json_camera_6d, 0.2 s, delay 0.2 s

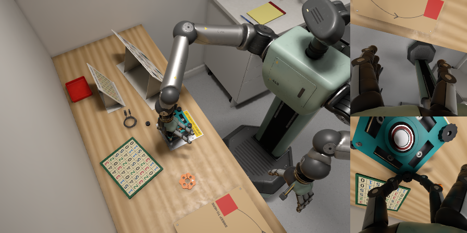R -22 82 1238, 9 53 85, 94 23 -24, 20, tips 0 -23 145, 23 103 128, 0 15 148, -23 103 129. L 403 259 930, 4 51 86, -60 -67 43, 126, tips 0 76 145, 23 -74 147, 0 -74 147, -23 -74 147. Base. Camera 1222, -4 -51 -86
{"right": {"position": [-0.022, 0.082, 1.238], "rotation": [0.319, -0.820, 0.476, 0.944, 0.227, -0.241], "gripper": 0.020, "thumb": [0.000, -0.023, 0.145], "index": [0.023, 0.103, 0.128], "middle": [0.000, 0.015, 0.148], "ring": [-0.023, 0.103, 0.129]}, "left": {"position": [0.403, 0.259, 0.930], "rotation": [-0.796, 0.534, -0.285, -0.604, -0.674, 0.426], "gripper": 0.126, "thumb": [0.000, 0.076, 0.145], "index": [0.023, -0.074, 0.147], "middle": [0.000, -0.074, 0.147], "ring": [-0.023, -0.074, 0.147]}, "base": [0.000, 0.000, 0.000]}

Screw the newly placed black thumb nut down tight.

{"right": {"position": [-0.024, 0.084, 1.238], "rotation": [0.953, -0.279, 0.122, 0.299, 0.784, -0.545], "gripper": 0.005, "thumb": [0.000, -0.016, 0.142], "index": [0.023, 0.103, 0.128], "middle": [0.000, 0.001, 0.142], "ring": [-0.023, 0.104, 0.128]}, "left": {"position": [0.402, 0.259, 0.930], "rotation": [-0.796, 0.534, -0.286, -0.604, -0.674, 0.425], "gripper": 0.126, "thumb": [0.000, 0.076, 0.145], "index": [0.023, -0.074, 0.147], "middle": [0.000, -0.074, 0.147], "ring": [-0.023, -0.074, 0.147]}, "base": [0.000, 0.000, 0.000]}
